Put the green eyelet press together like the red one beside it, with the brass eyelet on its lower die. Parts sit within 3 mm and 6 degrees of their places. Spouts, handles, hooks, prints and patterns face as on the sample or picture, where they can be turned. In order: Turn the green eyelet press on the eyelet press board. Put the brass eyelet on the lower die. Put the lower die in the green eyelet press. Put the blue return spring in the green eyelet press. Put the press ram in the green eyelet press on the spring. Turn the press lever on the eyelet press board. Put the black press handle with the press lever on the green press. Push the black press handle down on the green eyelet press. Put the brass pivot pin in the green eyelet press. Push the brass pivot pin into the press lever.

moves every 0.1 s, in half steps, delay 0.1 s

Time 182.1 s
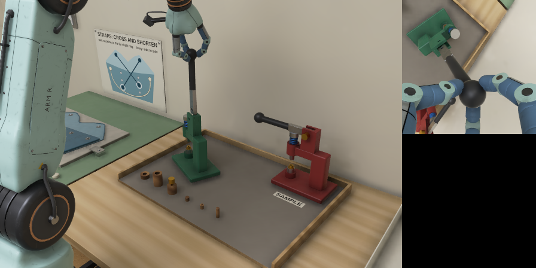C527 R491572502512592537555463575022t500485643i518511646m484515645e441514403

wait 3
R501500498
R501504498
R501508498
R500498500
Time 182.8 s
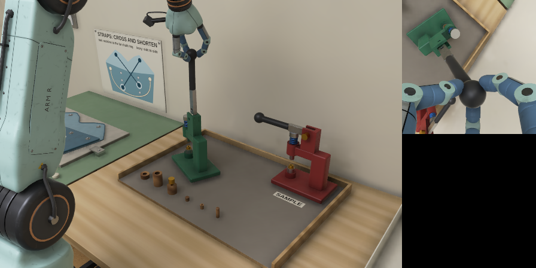C527 R491572502512592537555463575022t500485643i518511646m485515645e441514403

hold
hold
hold
Rt499531477i456477461m540470458
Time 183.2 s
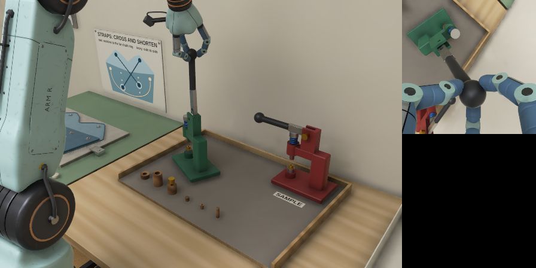C527 R491572502512592537555463575023t500485643i519511646m485515645e441514403

hold
R500498500
R500490500
R500482500500502500500
R500480500
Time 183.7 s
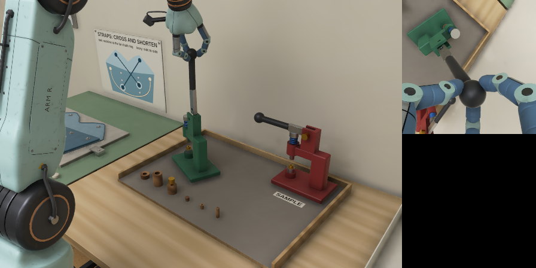C527 R491571502512592537555463575023t500485643i518511646m485515645e441514403

R500484500
R500490500
hold
hold
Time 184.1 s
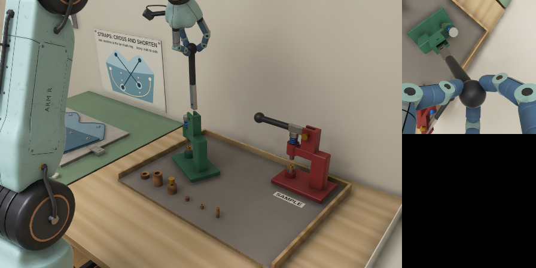C527 R491568502512592537556463574023t500485643i518511646m485515645e441514404

R501512498499504502500
R501522498501506503500
R500516500
hold
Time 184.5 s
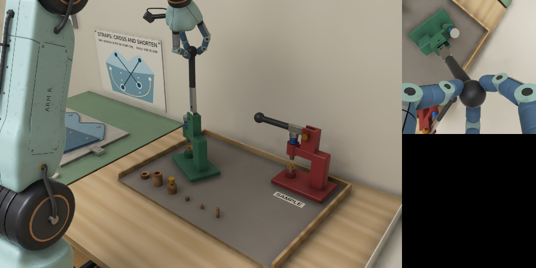C527 R491571502512592537558463573023t500485643i518511646m485515645e441514403

hold
Rt499531476m540469457
hold
R499502497
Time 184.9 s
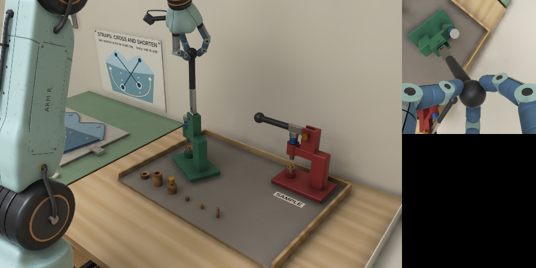C527 R491571502512592537558463573022t500485643i518511646m484515645e441514403

R499506497
R500506500
R500506500
R500498500
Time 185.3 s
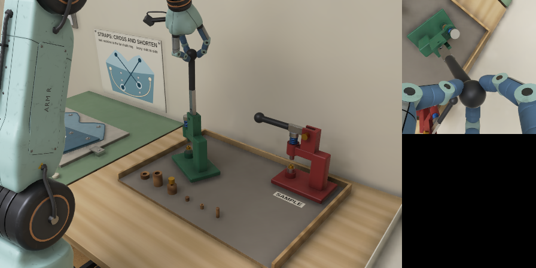C527 R491572502512592537558463573022t500485643i518511646m484515645e440514403

R500498500t499531477
hold
hold
hold
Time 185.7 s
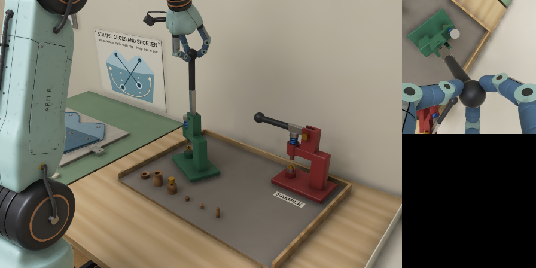C527 R491572502512592537558463573022t500485643i518511646m484515645e440514403

hold
hold
R500502500
R500506500
R500498500
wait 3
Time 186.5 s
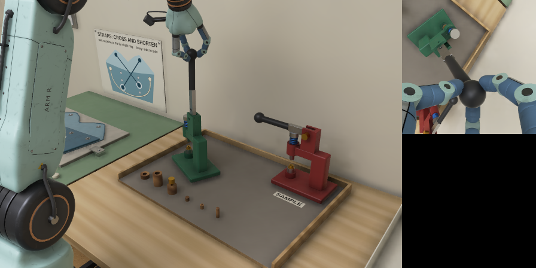C527 R491572502512592537558463573022t500485643i518511646m484515645e441514403

Rt499531477i456478461m540469456
hold
hold
R498494499502500501500
R498486499
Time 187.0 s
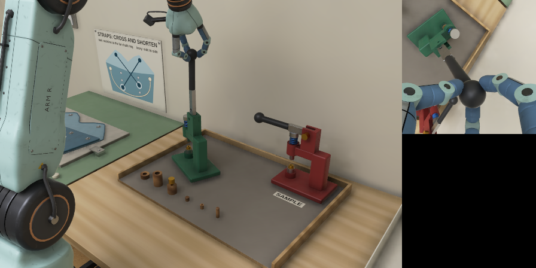C527 R491572502512592537558463573022t500485643i518511646m484515645e441514403

R500482500
R500482500
R500486500
hold
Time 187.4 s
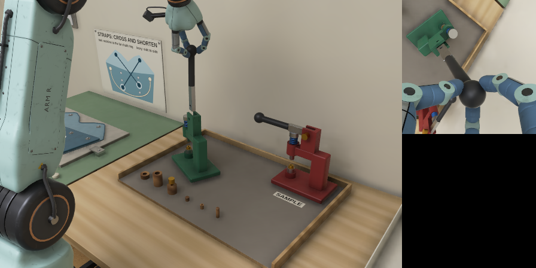C527 R491569502512592538558463572022t500485643i518511646m484515645e440514403

hold
hold
R503506499
R503514499
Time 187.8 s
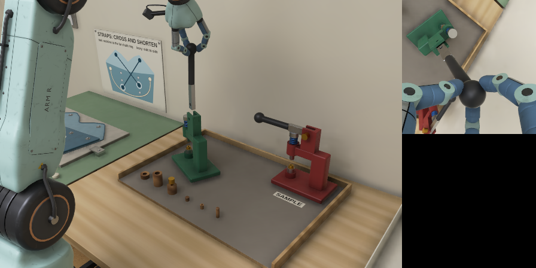C527 R491568502512592538558463572022t500485643i518511646m484515645e440514403

R504514501
R504512501
R502508501
hold
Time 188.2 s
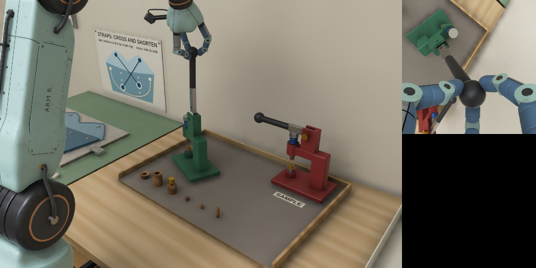C527 R491571502512592538558463572022t500485643i518511646m484515645e441514403

hold
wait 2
R499498497t499531478i456477462
R499502497
R498506499
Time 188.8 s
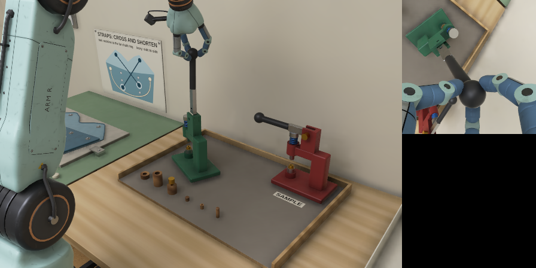C527 R491572502512592538558463572022t500485643i518511646m484515645e441514403

R500508500
R500510500
R500508500
hold
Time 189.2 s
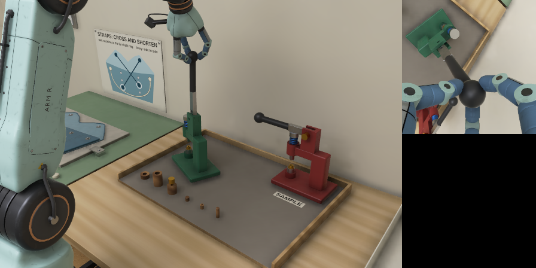C527 R491574502512592538558463572022t500485643i518511646m484514645e441514403

hold
hold
R499506497
R500514496501498498500
R497516497
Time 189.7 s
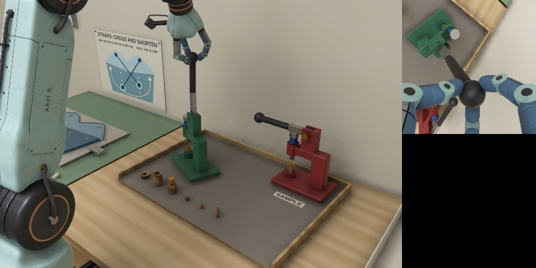C527 R491575502512592538558463572022t500485643i518511646m484514645e440514403

R497514497501500498500
hold
hold
R500500500
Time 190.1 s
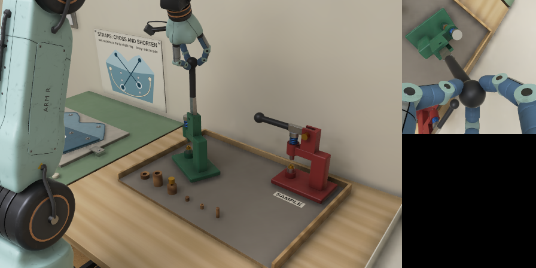C527 R491578501513592538557462573022t500485643i518511646m484514645e440514402

hold
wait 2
R500502500
R500506500
R500508500
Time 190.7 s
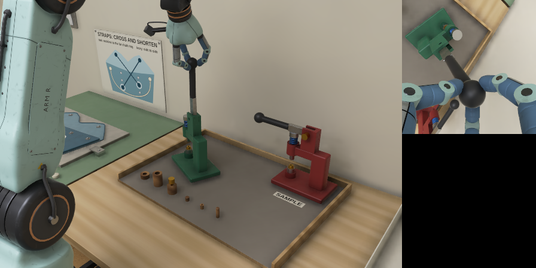C527 R491579502513592538557462573022t500485643i518511646m484514645e440514402

R500508500
R500498500
R500498500t499531478m540470457
Rt499531478m541470455
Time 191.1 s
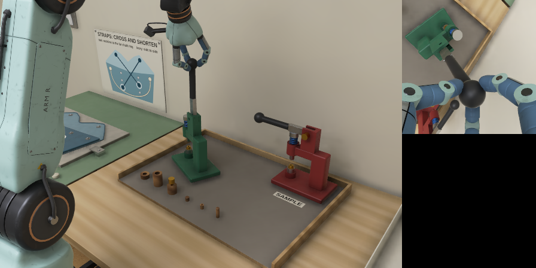C527 R491578502513592538557462573022t500485643i518511646m484514645e440514402

hold
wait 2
R495500507t499527482i460480469m536472465
R490502515t499522487i466484477m531475473
R487502523499498502500t499517491i472488484m525478480
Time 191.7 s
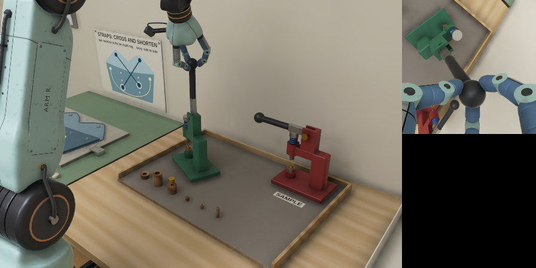C527 R490578503513592538557462573023t500485643i518511647m484515645e440514403

R488504527t499511495i479492490m519482487
R488506532499498504500t499505499i487497495m511485493
R486508533496498505500t499503500i491498497m508491496
R486508533495496507500t500501500i496499499m503496499
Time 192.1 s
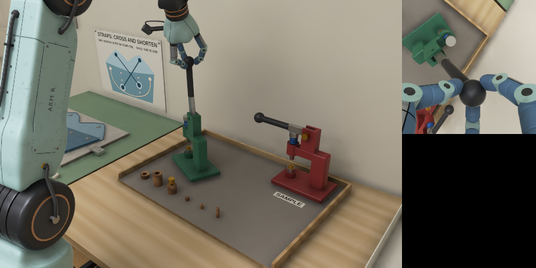C527 R488578507512592537557463574024t500484644i519512648m484515645e442515407

R489510530495496509500t500500498i500500499m499501500
R490514526495496509500t500500498i500500499
R491520524495496509500i499500499
R492518521495496507500
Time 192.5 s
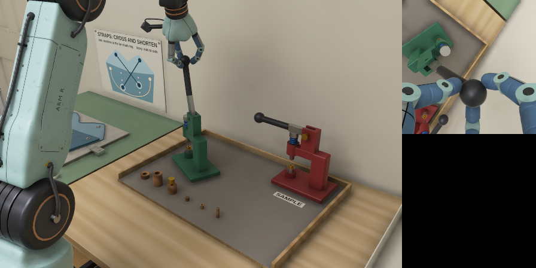C527 R485581515505594533556470577028t500482643i521513648m483516645e445520416

R494516517t500501500
R497508509499498502500m501499500
hold
R500500500
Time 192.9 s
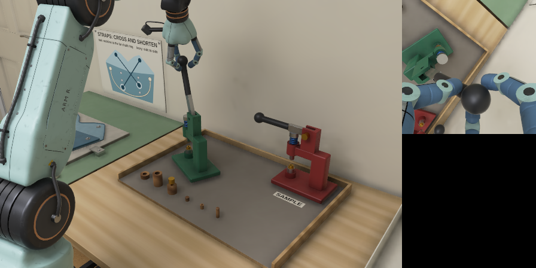C527 R484583517502595531556473579027t500483643i521513648m483515645e446522419

Rt500497504i497497499m499495502
Rt500496502i494496497m498495500
R499502502i494496497m499496499
R491508518t500501500i494497498m502497499
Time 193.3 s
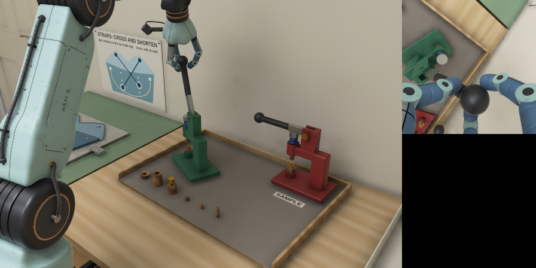C527 R484583517502595531556473579024t500480646i517510646m482511646e446522419

R482516536
R478526547
R486520533i498499500m502499500
Rt500498501i504502502m499501501
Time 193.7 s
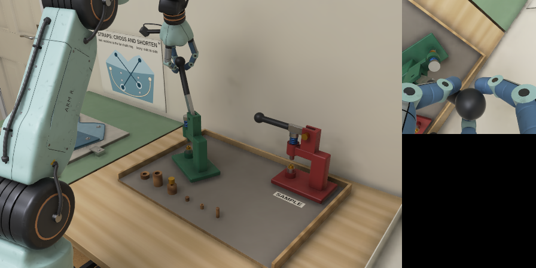C527 R480587525502595531556473579019t500482646i514508645m484509645e447525425

Ri505503502
R500500500
R488522526
R471550555
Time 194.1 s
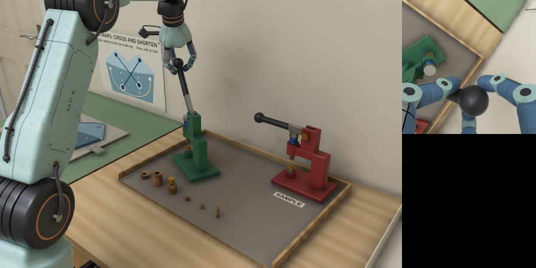C527 R480588525502595531556473579024t500480646i518510647m483510646e447526425

R467562565i499499499
R474562552
R484560537
R488558527
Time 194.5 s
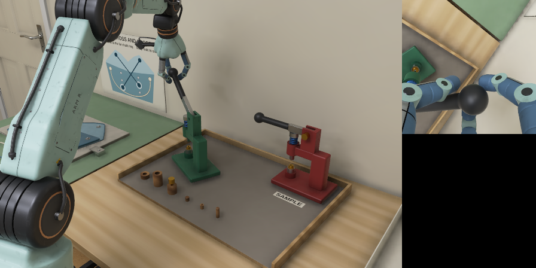C527 R474600537502595531556473579025t500480647i518510647m483510646e447533435

R491556518i499500500
R496552511
R501544503i498499500
R503536497
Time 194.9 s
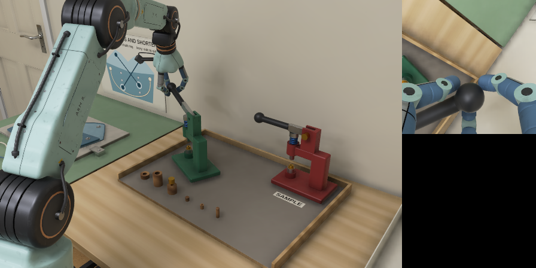C527 R472613542502595531556473579025t500479647i518511647m483510646e447538441

R503530491t500501500
R504524489i498499499
R506518489
R505512491
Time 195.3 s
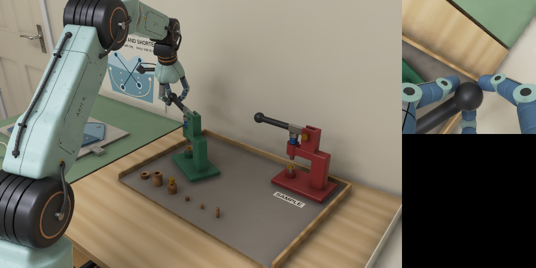C527 R473620540502595531556473579025t500480647i518510647m482510646e448537440

R501510496
R497510501i496498498
hold
R499502502i496498498
